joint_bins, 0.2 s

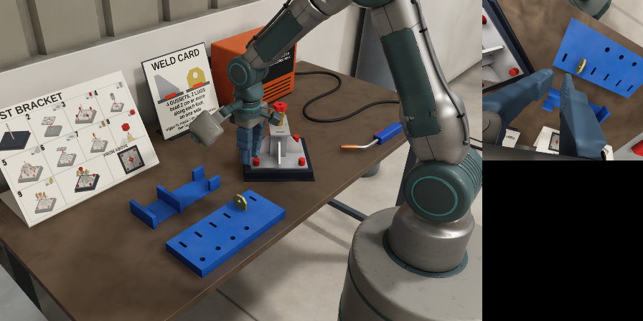R joints -23 23 115 -1 42 -1, 472 183 969, 0 -1 -100, -42 91 -1, 17. Torso joints 187. Base. Camera -409 708 1640, 72 -42 -55, -49 -87 1

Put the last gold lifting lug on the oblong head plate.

115 135 137 128 112 156 48 128 128 128 128
